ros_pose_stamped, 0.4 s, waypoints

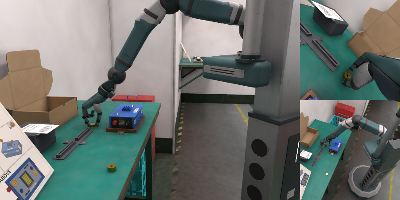R 412 554 15, 0 0 -100, 56 83 0, 10, tips 15 28 125, 16 62 126, 6 44 68. Base. Camera -556 841 376, 83 -50 -26, -52 -86 -1
pose: {position: {x: 0.4118, y: 0.5539, z: 0.0153}, orientation: {x: -0.292, y: -0.957, z: 0.000, w: 0.001}}
gripper: {position: 0.0098}
thumb: {thumb_x: 0.0152, thumb_y: 0.0285, thumb_z: 0.1245}
index: {index_x: 0.0157, index_y: 0.0625, index_z: 0.1258}
middle: {middle_x: 0.0065, middle_y: 0.0441, middle_z: 0.0681}
base: {forward: 0.0000, left: 0.0000, turn_left: 0.000}

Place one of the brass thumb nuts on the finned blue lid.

pose: {position: {x: 0.4109, y: 0.5539, z: 0.0226}, orientation: {x: -0.292, y: -0.956, z: 0.000, w: 0.000}}
gripper: {position: 0.0000}
thumb: {thumb_x: 0.0169, thumb_y: 0.0408, thumb_z: 0.1216}
index: {index_x: 0.0170, index_y: 0.0521, index_z: 0.1223}
middle: {middle_x: 0.0065, middle_y: 0.0442, middle_z: 0.0635}
base: {forward: 0.0001, left: 0.0000, turn_left: 0.000}
